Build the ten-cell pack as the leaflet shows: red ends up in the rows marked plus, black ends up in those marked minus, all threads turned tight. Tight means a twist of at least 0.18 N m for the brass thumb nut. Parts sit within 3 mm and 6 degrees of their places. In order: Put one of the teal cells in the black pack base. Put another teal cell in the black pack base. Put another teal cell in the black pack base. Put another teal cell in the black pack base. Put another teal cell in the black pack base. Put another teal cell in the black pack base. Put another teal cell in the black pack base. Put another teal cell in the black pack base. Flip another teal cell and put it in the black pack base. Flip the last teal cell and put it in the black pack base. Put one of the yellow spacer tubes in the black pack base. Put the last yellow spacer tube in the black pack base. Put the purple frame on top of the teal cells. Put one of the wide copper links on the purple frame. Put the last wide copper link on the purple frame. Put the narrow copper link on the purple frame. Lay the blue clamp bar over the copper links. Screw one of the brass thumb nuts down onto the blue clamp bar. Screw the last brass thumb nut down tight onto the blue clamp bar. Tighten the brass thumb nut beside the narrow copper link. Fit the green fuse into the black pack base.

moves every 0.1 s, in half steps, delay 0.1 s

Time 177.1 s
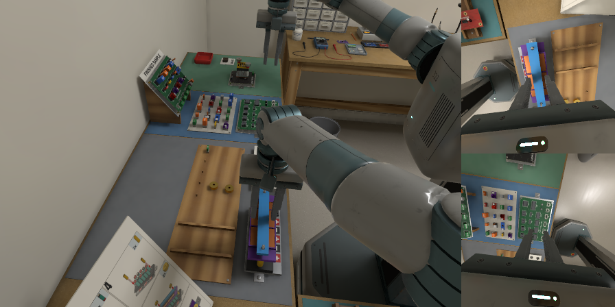C542 R539613500499600500600500490028e604564553 L524643355500600500400500510037e556555278

L439498583e442490591
L429524598e430508608
L424538602e429520614
L424542602e435526617
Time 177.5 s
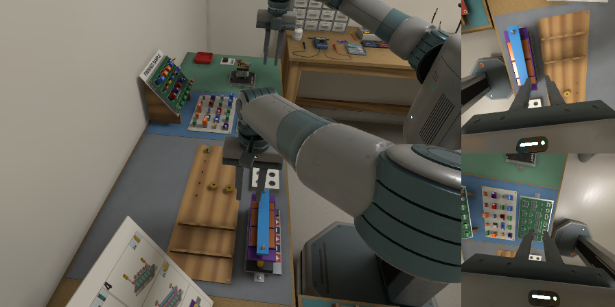C542 R539613500499600500600500490028e604564553 L512644370500600500400500510037e545552295

L424544602502500501500e440534615
L425544601e446538616
L426546599
L434552589
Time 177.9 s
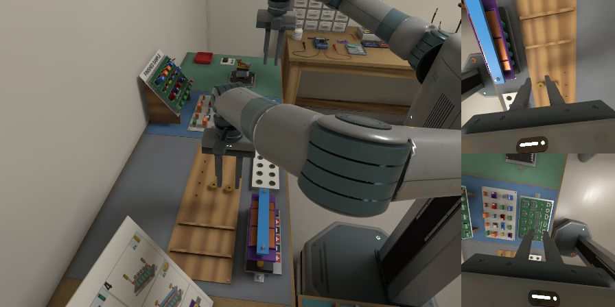C542 R539613500499600500600501490028e604564553 L501650384501600500400501510037e538556309

L446558575
L464558551
L478552529
L490534510
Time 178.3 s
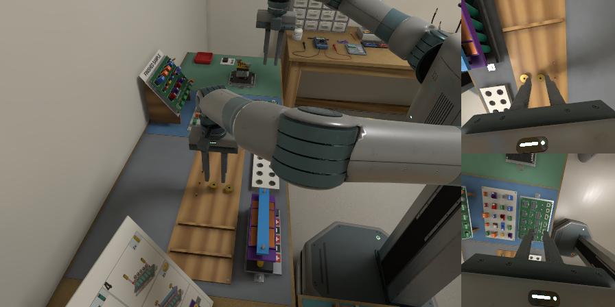C542 R539613500499600499600500490028e604564553 L492660397501600500400501510037e532565326

hold
hold
hold
hold
hold
